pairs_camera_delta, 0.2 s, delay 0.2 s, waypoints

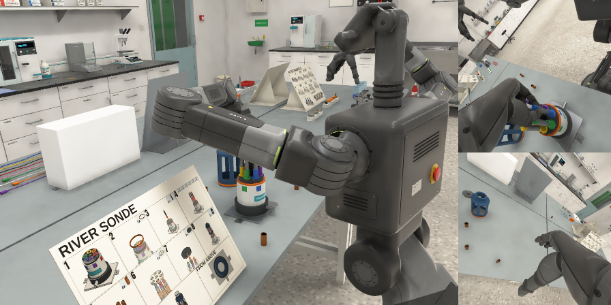R 421 -271 1395, 3 94 34, -69 -23 68, 96, tips 15 -12 123, 21 106 124, 4 106 125, -13 107 122, -28 104 102. L 84 -2 1180, 4 94 35, -87 20 -44, 0, tips 14 -36 124, 16 -57 126, 6 -45 63, -10 -43 57, -22 -41 51. Base. Camera 626, -3 -94 -34

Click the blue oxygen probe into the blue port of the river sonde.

R: position x=-1 y=+0 z=+1 rotation rx=+0.1 ry=+0.1 rz=-0.2 | L: position x=+0 y=-1 z=-1 rotation rx=-0.1 ry=+0.2 rz=+0.1 grip=+1 thumb thumb_x=+4 thumb_y=-22 thumb_z=-9 index index_x=+5 index_y=+23 index_z=-10 middle middle_x=+0 middle_y=+0 middle_z=+0 ring ring_x=+0 ring_y=+1 ring_z=+1 little little_x=+0 little_y=-1 little_z=+0 | base forward=+0 left=+1 turn_left=+0.0
